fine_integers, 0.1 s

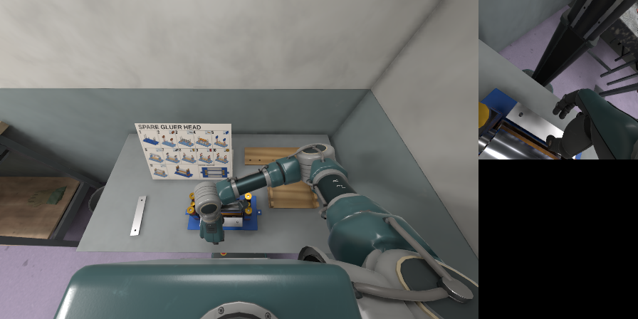R 210 72 100, 30 -1 -95, -95 0 -30, 37, tips 15 20 124, 24 72 125, 6 73 125, -10 40 65, -22 40 57. Base. Head 0 60. Camera 120 -2 754, 50 0 -86, 0 -100 0
20958,7179,9961,-20552,20642,-3199,3728,1502,2030,12413,2392,7223,12487,604,7292,12500,-976,4007,6453,-2177,4000,5729,0,0,0,-13,10403

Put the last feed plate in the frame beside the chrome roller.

21003,7188,10049,-20555,20646,-3188,3710,1489,2007,12410,2349,7167,12485,600,7254,12495,-976,4015,6611,-2162,4005,5799,-5,0,-3,-21,10401
